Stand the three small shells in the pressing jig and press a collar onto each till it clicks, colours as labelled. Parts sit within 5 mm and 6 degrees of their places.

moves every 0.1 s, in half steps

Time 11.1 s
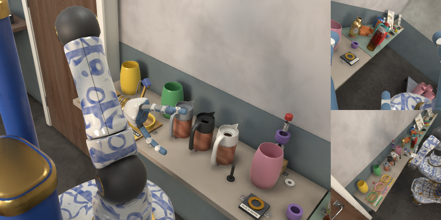C535 R512649437590508457458495410142t500418647i571541647m429541647e456574422

hold
B500502500
B500508500
B501515500
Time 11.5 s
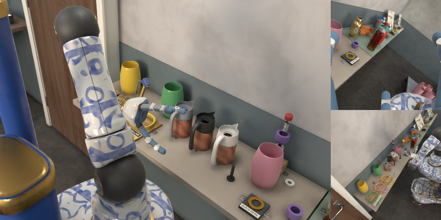C535 R511649438590508457458495410142t500418647i571541647m429541647e455574423

B501523500
B501530500
B501537500
B502542500
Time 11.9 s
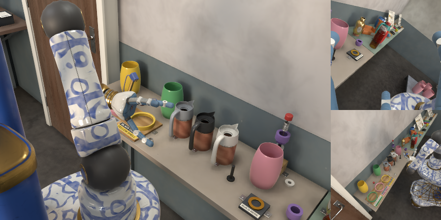C535 R500649447590508457458495410142t500418647i571541647m429541647e446574430

B502545500
B502547500
B502549500
B502550500
